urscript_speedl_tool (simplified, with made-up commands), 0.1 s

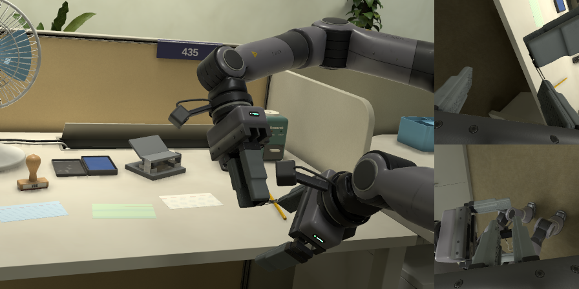R 82 284 764, 30 76 -58, -45 64 62, 20. L 123 328 744, -44 64 63, 31 -55 78, 94. Camera 466, 3 27 96, 99 -10 0

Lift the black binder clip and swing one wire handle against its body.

right: speedl(in_tool([0.000, 0.000, 0.000, 0.00, 0.00, 0.00]), a=5)
right: rq_move(255)
left: speedl(in_tool([0.005, 0.002, 0.006, 0.00, 0.00, 0.00]), a=5)
left: rq_move(0)
